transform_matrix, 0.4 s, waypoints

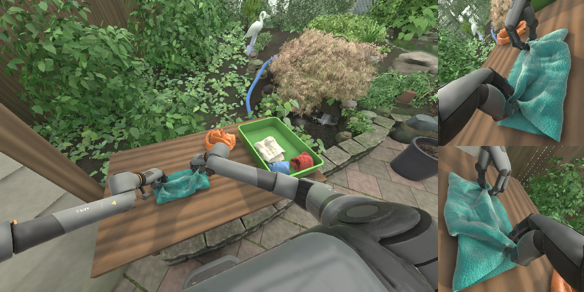R 565 -68 21, 3 4 -100, 70 71 4, 5, tips 17 39 122, 25 61 124, 6 61 124, -14 61 121. L 552 126 19, 3 -3 -100, -72 69 -4, 11, tips 17 -34 123, 25 -62 125, 6 -62 125, -14 -62 121. Base. Camera 124 -26 681, 64 -23 -73, -33 -94 0
right matrix: -0.713 0.700 0.027 0.565 0.701 0.713 0.036 -0.068 0.006 0.044 -0.999 0.021; gripper: 0.005; thumb: 0.017 0.039 0.122; index: 0.025 0.061 0.124; middle: 0.006 0.061 0.124; ring: -0.014 0.061 0.121
left matrix: -0.695 -0.718 0.033 0.552 -0.719 0.694 -0.030 0.126 -0.002 -0.044 -0.999 0.019; gripper: 0.011; thumb: 0.017 -0.034 0.123; index: 0.025 -0.062 0.125; middle: 0.006 -0.062 0.125; ring: -0.014 -0.062 0.121
base: 0.000 0.000 0.000

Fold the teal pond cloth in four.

right matrix: -0.713 0.701 0.023 0.565 0.701 0.712 0.033 -0.068 0.006 0.039 -0.999 0.018; gripper: 0.032; thumb: 0.017 0.018 0.124; index: 0.026 0.071 0.125; middle: 0.006 0.071 0.125; ring: -0.014 0.068 0.121
left matrix: -0.694 -0.720 0.029 0.553 -0.720 0.693 -0.023 0.125 -0.004 -0.037 -0.999 0.017; gripper: 0.033; thumb: 0.016 -0.018 0.123; index: 0.026 -0.071 0.125; middle: 0.006 -0.072 0.124; ring: -0.014 -0.069 0.121
